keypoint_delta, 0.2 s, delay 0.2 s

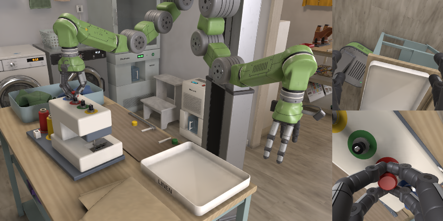R -352 379 1047, 0 100 0, -100 0 -2, 0, tips 19 -6 146, 18 5 146, -18 7 146, -18 -5 146. L 350 424 737, 0 100 0, -61 0 -79, 126, tips 18 74 147, 18 -74 147, -18 -74 147, -18 74 147. Base. Camera 1422, 1 39 92, 100 -1 0

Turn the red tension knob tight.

R499499500514501513487501488t500490501i500511501m500508501r500488501 L500500500 B500500500
